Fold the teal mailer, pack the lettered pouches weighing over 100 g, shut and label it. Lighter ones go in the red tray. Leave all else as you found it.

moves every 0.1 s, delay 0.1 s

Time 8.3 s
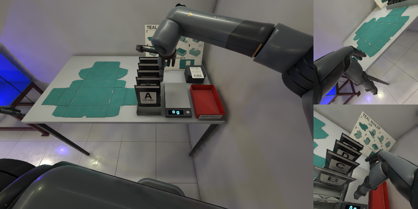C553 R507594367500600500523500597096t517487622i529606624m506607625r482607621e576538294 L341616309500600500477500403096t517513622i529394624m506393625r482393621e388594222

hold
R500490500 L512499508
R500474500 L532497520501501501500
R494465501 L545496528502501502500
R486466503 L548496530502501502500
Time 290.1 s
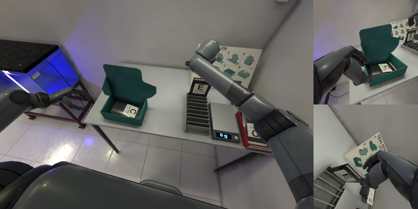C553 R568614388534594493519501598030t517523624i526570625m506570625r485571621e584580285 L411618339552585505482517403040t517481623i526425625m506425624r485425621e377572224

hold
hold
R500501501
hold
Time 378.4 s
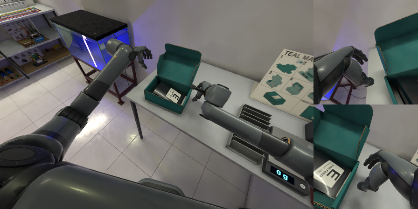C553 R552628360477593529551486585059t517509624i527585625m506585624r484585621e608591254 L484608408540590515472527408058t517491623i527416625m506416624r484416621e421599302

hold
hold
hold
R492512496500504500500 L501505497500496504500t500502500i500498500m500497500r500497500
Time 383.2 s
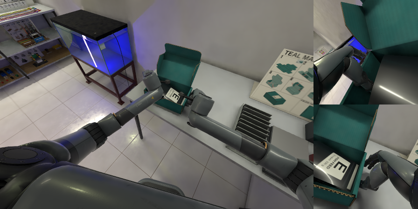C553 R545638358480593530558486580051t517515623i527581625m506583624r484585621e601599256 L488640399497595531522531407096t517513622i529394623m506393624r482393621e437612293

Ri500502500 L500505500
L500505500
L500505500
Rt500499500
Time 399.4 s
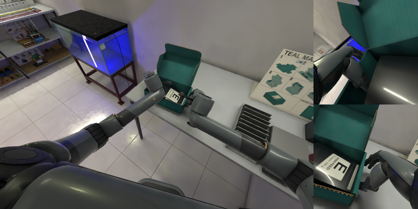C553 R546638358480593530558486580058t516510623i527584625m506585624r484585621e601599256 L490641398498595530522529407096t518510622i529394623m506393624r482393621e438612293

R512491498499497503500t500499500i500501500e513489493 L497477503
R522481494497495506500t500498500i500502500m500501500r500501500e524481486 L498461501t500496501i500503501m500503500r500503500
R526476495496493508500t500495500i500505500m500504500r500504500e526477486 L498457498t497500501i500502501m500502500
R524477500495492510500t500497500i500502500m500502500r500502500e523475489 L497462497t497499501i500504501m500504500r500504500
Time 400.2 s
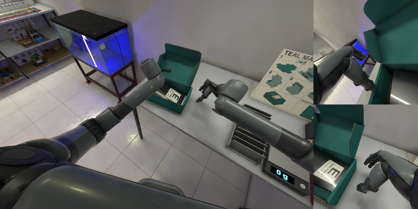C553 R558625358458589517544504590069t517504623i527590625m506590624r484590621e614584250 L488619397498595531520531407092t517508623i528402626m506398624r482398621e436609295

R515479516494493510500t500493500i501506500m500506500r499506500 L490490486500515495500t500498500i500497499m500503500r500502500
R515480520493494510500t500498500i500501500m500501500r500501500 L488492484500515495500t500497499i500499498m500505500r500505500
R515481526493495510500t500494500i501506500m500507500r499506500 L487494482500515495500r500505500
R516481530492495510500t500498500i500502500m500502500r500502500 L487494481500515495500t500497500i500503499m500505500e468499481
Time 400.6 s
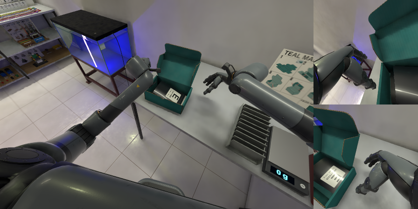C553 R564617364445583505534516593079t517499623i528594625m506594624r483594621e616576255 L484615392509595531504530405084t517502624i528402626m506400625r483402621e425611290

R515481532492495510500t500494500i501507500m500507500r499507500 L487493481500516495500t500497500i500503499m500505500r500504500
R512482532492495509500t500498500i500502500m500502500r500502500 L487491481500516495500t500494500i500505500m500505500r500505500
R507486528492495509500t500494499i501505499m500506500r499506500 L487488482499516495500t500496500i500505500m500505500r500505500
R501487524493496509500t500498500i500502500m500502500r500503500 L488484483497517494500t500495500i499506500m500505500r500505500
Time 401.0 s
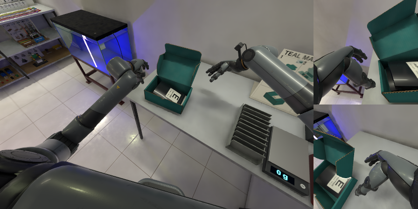C553 R571609377433574491522531592090t517494623i528601625m506600624r483600621e607571270 L480612384523593527484531406076t517498624i528406625m506406625r483408621e412610282

R489491519495498506500t500495499i500505499m500505500r500505500 L489479483496518494500i499505500m500505500r500504500
R477493516497499503500t501500500i500500501m500501500r500501500 L489475482495518495500t500496500i500505500m500505500r500505500
R464495515t501497499i500502499m500504500r500503500 L489471482495518495500t499496500i499505500m500505500r500504500
R459496514 L490471483495517495500t500496500i500503500m500501500
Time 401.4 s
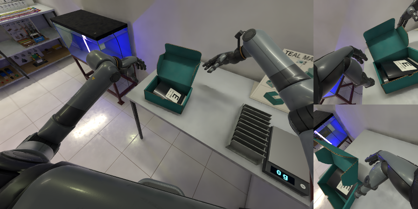C553 R567603387426564480512542590096t517489623i529604624m506604625r482605621e595566284 L475603375537592514460530413063t517493624i527413625m506413625r484414621e401603279

R472499509 L494481490497511496500t500484499i499509500m500504500
R490500503i500501500 L498493497t500499500i500501500m500501500
Lt500490499i500507499m500505499
Lt500507500i500497500m500501500
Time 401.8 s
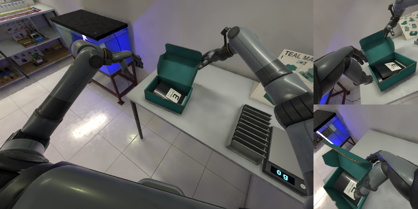C553 R555602391426564480513543590096t517487622i529606623m506607625r482607621e590566287 L473595370543590504447529420047t517482623i527420625m506417625r484417621e397598280

hold
Lm500498500
L499501500t500503500i500499500m500499500
R500500500 L499501500
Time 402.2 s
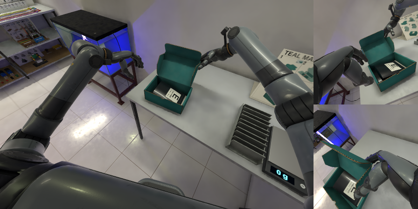C553 R555602391426564480513542590096t517487622i529606624m506607625r482607621e589566287 L473594370543590504448529420053t517487623i527418625m506418625r484417621e397598280

hold
hold
hold
hold
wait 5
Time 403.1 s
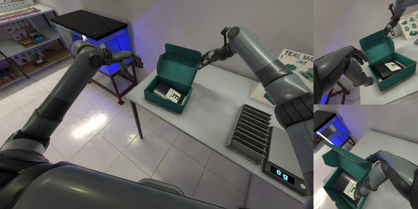C553 R555602391426564480513542590096t517487622i529606624m506607625r482607621e589566287 L472595370543590504448528420055t517489623i527418625m506417624r484417621e397598280

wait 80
R497495495499500500500e507497497
R493489490497500500500
R492483484494500501500
R492479481491500501500
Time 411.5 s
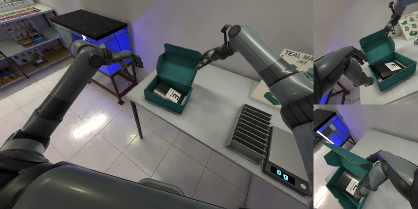C553 R553599388426563479513545588096t517487622i529606623m506607625r482607621e592565286 L472595370543590504448528420055t517489623i527418625m506417624r484417621e397598280

R492477482488502501500
R491478486485503501500
R491483489483503501500
R489488492482504500500
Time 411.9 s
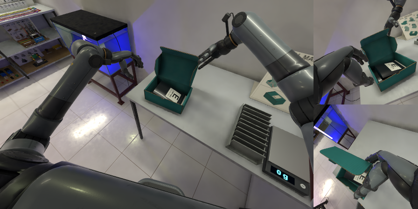C553 R549590381424557470515562577096t517487622i529606623m506607624r482607621e594561286 L472594370543590504448528420055t517489623i527418625m506417624r484417621e396598280

R481493500484507499500
R473497507488510497500t500502501i500498501m500496500r500498500
R478500507493508497500
R488501504496504498500t500504501r500497500
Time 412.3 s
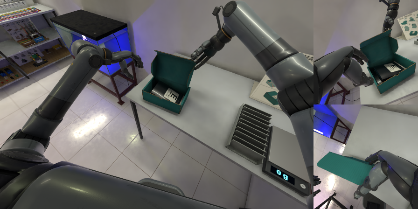C553 R541587381421552467525576560096t517488622i529605624m506606624r482606621e585556291 L472595370543590504448528420055t517489623i527418625m506417624r484417621e396598280

R496503502t500504501i500498500m500497500r500496500
R498504502499500499500t500512503i499492502m500494501r501494500
R498505502t500522504i499487503m500491501
R497505501499501499500t500523504i499487503m500491501r500495500
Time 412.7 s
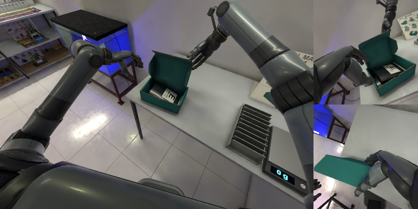C553 R539588383421552467527577557087t517496624i528599625m506601625r483602621e581555293 L472594370543590504448528420055t517489623i527418625m506417624r484417621e396598280

R497507501499501499500t500525501i499487502m500492500r500495500
R498508501499500499500t500514500i500492500m500494500r500496501
R499509501499500499500t500506499i500496499r500496501
R499509500500501499500t500495499i500502499m500499500
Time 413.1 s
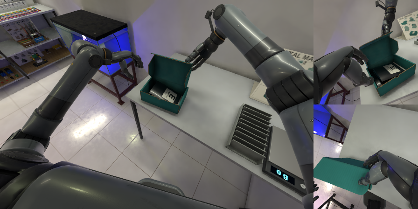C553 R538591383422553467529578556051t518520627i527585628m506592625r483597621e579555294 L472595370543590504448528420055t517489623i527418625m506417624r484417621e397598280

R500507500500501499500t499490499i501505499m500501500r500499500
Rt500487498i501507498m500502499
Ri501505499
Rt500496499i500501500m500500499
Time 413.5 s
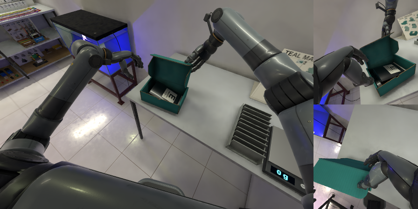C553 R538594383422554467530577556062t517511626i527588626m506591625r483595621e579556294 L472595370543590504448528420055t517489623i527418625m506417624r484417621e397598280

Rt499490498i500504499m500502500
Rt499489498
Rt499492498
Rt500498500m500501500
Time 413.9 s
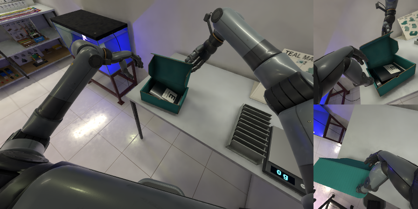C553 R538594383422554467530577556076t517500624i528593625m506593624r483595621e579556294 L472595370543590504448528420055t517489623i527418625m506417624r484417621e397598280

hold
R499500499t500502501r500499499
R495501498501499499500i500499500r500498499
R490503497503497498500t500502500i500497500m500498500r500500499e506501496
R490504495508497496500t500503500m500499500r500498500
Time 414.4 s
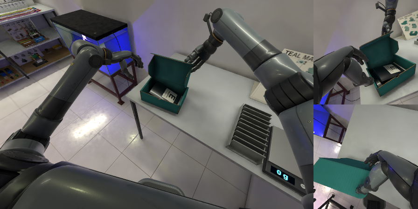C553 R537594383423554467530577556079t517498624i528594624m506594624r483594621e579557294 L472595370543590504448528420055t517489623i527418625m506417624r484417621e397598280

R492504493512498494500t500508501i500495501m500497500r500497501
R494504492515499492500t500510501i500495501m500497500
R495504492517500492500t501510500i500495500m500496500
R494505492517501492500t501509500i500496500r500499500
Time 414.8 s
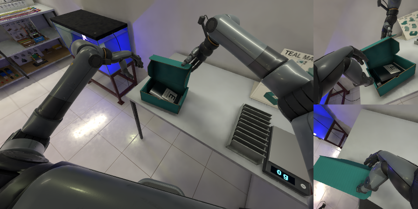C553 R534595381428564472533567567073t516502624i527590625m506592624r483592621e589559289 L472594370543590504448528420055t517489623i527418625m506417624r484417621e397598280

R494506491517500492500t500504500i500498500m500498500
R494507490517500492500t500504500i500497500m500496500
R494507490517500492500t500504500i500497500r500499500 L500500500
R493508488518500491500m500497500
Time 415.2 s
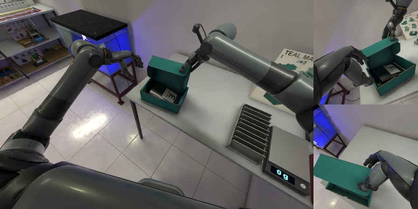C553 R532597378437577491540543581062t517508624i527585625m506589624r483591621e599563282 L472594370543590504448528420055t517489623i527418625m506417624r484417621e397598280

R493508487518500491500t500505500i500497500m500497500 L501499501t500501500i500499500m500499500
R492509486518500491500t500505500m500497500r500499500 L505489512500505503500
R492511486518500491500t500505500i500497500m500497500 L511476525499511507500r500499500
R493513486517501492500t500505500i500497500m500497500 L513477525497514509500i500499500
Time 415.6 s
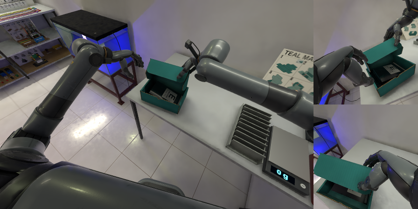C553 R529600372449585515544511589055t517511624i527581625m506584624r484590621e604567276 L473593372542591503445528421056t517490623i527417625m506417624r484417621e398596284

R493515486517501492500t500506500i500497500m500497500r500499500 L510488517494513509500t500501500i500499500m500499500
R493515486518500491500i500497500m500497500 L508498509492513509500
R492515486518500491500t500498500i500501500m500499500r500499500e499521489 L507502504491512508500t500501500i500499500m500499500r500499500
R493516487518500491500t500499500r501491500e498521489 L509509501490512508500
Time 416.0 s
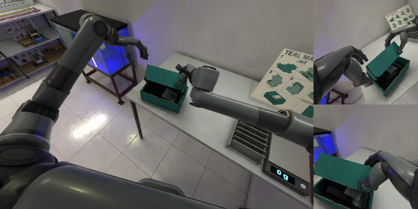C553 R526605365459584536543483588049t517514624i526578625m506581625r484589621e606576270 L477587379528595488427513433058t517490623i527416625m506416624r484416621e404585301

R493518488518500491500m500498500e496523490 L511517500490512509500t500501500i500499500m500499500
R494520489518500491500t500500499i500499500m500499500r500499500e494524490 L512527498490512509500
R495520490518500492500t500504500i500496500r500499500e493522491 L514534495491511509500
R497515494512500494500t500507499i500495499m500499499 L510525495494507506500
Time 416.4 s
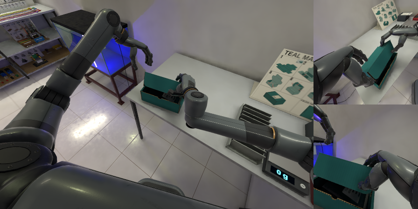C553 R524611361468577555540458582052t517511624i526579625m506580625r484582621e605585266 L480592378514595472417496445059t517491623i527416625m506415624r484415621e413580310

R499507499r500499500 L504510498
Rt500507500i500497500m500497500r500499500 L500501500
R500501502501501500500t500505500m500498500 L499501500500500500500
Rt500503500i500498500
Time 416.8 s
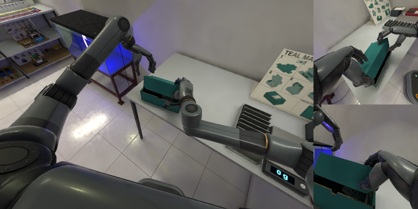C553 R522615358473571565536445575048t517514623i526576625m506580624r484583621e604588264 L483601376505593464413486453059t517491623i527415625m506415624r484415621e417580311

Rt500502500i500499500m500499500
hold
R501501501t501501500
Ri500500499 L500500501
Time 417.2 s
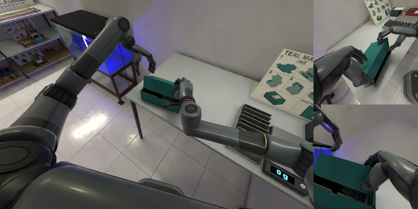C553 R522615359473571566537444574048t516513624i526576625m506580624r484583621e603589264 L483601376505593464413486453059t517491623i527415625m506415624r484415621e416580311

R500501502500500500500 L501500501
hold
Rt500502500
R500501501i500500501
hold
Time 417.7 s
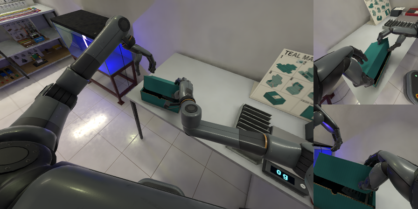C553 R522615359473571566537445575049t517512623i526576624m506579624r484582621e603589264 L484601376505593464413486453059t517491623i527415625m506415624r484415621e417580312

L503503497
L511511486500498500500
R501501501501500500500t500501500 L514516481
R502502502503498499500t500501500m500500501 L508513486500499500500
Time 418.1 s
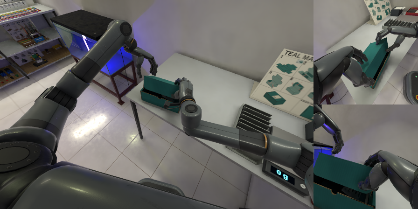C553 R522615359473571566537444575049t517512623i526576625m506579624r484582621e603589264 L487604372506593464414486451059t517491623i527415625m506415624r484415621e416582310

R503505502504498498500t500499500i500501500m500501500r500501500 L501509493
R501508500504499498500 L498507496
R498508497504499498500 L498507496
R497508495504499498500i500501500m500501500r500501500 L498506496
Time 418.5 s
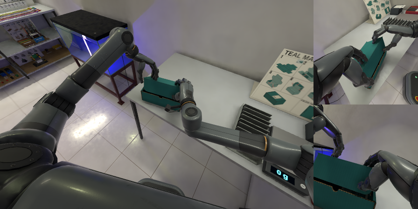C553 R523617359474568568534440573052t517510623i526577625m506581625r484584621e604589263 L487607369506593464414486451060t517491623i527415625m506415624r484415621e414585307

R498507495503500499500t500499500i500502500m500502500r500502500 L498506496
R498506497 L498507496
R498506498501500500500t500498500i500502500m500501500r500501500 L498508496
R498507497501500499500 L497510495499500501500
